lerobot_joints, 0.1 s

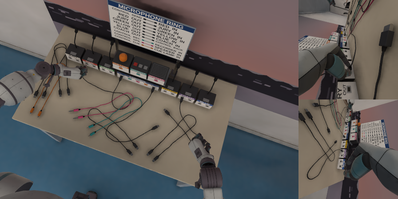R joints -10 60 15 127 53 -43 -47, 560 -443 215, 62 -35 -70, 50 87 1, 11, tips 21 36 153, 23 81 155, 8 54 93. L joints 50 55 -58 79 -48 30 50, 771 339 45, 71 -12 -69, -1 98 -18, 2, tips 17 -41 153, 24 -72 155, 9 -56 78. Torso joints 547. Base. Camera 218 -181 1477, 34 5 -94, 34 -94 7
{"right_j1.pos": -10.4, "right_j2.pos": 60.4, "right_j3.pos": 15.0, "right_j4.pos": 127.0, "right_j5.pos": 52.5, "right_j6.pos": -43.2, "right_j7.pos": -47.2, "right_grip.pos": 10, "right_thumb_x.pos": 21.0, "right_thumb_y.pos": 35.7, "right_thumb_z.pos": 153.4, "right_index_x.pos": 23.4, "right_index_y.pos": 80.6, "right_index_z.pos": 155.0, "right_middle_x.pos": 8.3, "right_middle_y.pos": 54.4, "right_middle_z.pos": 92.8, "left_j1.pos": 50.0, "left_j2.pos": 55.1, "left_j3.pos": -57.5, "left_j4.pos": 78.6, "left_j5.pos": -47.7, "left_j6.pos": 30.3, "left_j7.pos": 49.8, "left_grip.pos": 2, "left_thumb_x.pos": 17.2, "left_thumb_y.pos": -41.1, "left_thumb_z.pos": 152.8, "left_index_x.pos": 24.1, "left_index_y.pos": -71.9, "left_index_z.pos": 154.9, "left_middle_x.pos": 8.8, "left_middle_y.pos": -55.9, "left_middle_z.pos": 78.2, "t1.pos": 547.3, "forward.pos": 0.0, "left.pos": 0.0, "turn_left.pos": 0.0}

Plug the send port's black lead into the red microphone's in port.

{"right_j1.pos": -10.4, "right_j2.pos": 60.4, "right_j3.pos": 15.0, "right_j4.pos": 126.9, "right_j5.pos": 52.6, "right_j6.pos": -43.2, "right_j7.pos": -47.2, "right_grip.pos": 10, "right_thumb_x.pos": 21.1, "right_thumb_y.pos": 35.9, "right_thumb_z.pos": 153.4, "right_index_x.pos": 23.2, "right_index_y.pos": 79.7, "right_index_z.pos": 155.0, "right_middle_x.pos": 8.5, "right_middle_y.pos": 54.8, "right_middle_z.pos": 92.5, "left_j1.pos": 50.3, "left_j2.pos": 55.3, "left_j3.pos": -58.6, "left_j4.pos": 79.7, "left_j5.pos": -48.9, "left_j6.pos": 27.0, "left_j7.pos": 51.6, "left_grip.pos": 0, "left_thumb_x.pos": 18.7, "left_thumb_y.pos": -49.2, "left_thumb_z.pos": 150.8, "left_index_x.pos": 25.3, "left_index_y.pos": -63.3, "left_index_z.pos": 152.2, "left_middle_x.pos": 8.8, "left_middle_y.pos": -56.3, "left_middle_z.pos": 78.0, "t1.pos": 547.3, "forward.pos": 0.1, "left.pos": 0.0, "turn_left.pos": 0.0}
